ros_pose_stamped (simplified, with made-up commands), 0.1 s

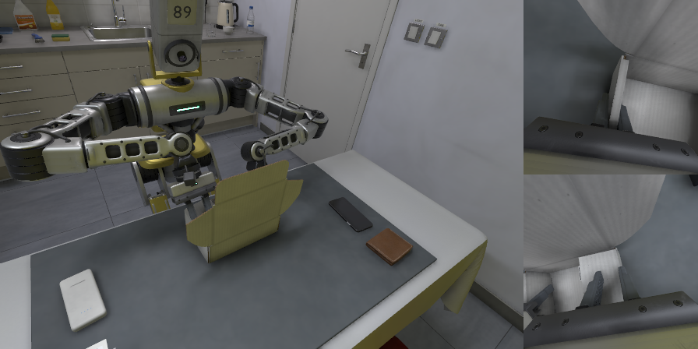R 439 -99 864, 50 7 -86, 1 -100 -7, 28. L 437 112 782, 48 1 -88, 1 -100 0, 9. Base. Camera 932 -298 1412, -64 48 -59, 55 83 8
right_pose: {position: {x: 0.4388, y: -0.0987, z: 0.8643}, orientation: {x: -0.965, y: 0.006, z: -0.261, w: 0.036}}
right_gripper: {position: 0.0283}
left_pose: {position: {x: 0.4365, y: 0.1125, z: 0.7816}, orientation: {x: -0.968, y: -0.006, z: -0.250, w: 0.003}}
left_gripper: {position: 0.0093}
base: {forward: 0.0000, left: 0.0000, turn_left: 0.000}

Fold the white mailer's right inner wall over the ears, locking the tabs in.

right_pose: {position: {x: 0.4394, y: -0.0995, z: 0.8553}, orientation: {x: -0.965, y: 0.000, z: -0.262, w: 0.013}}
right_gripper: {position: 0.0474}
left_pose: {position: {x: 0.4384, y: 0.1121, z: 0.7809}, orientation: {x: -0.966, y: -0.004, z: -0.259, w: 0.003}}
left_gripper: {position: 0.0075}
base: {forward: -0.0001, left: -0.0001, turn_left: 0.000}
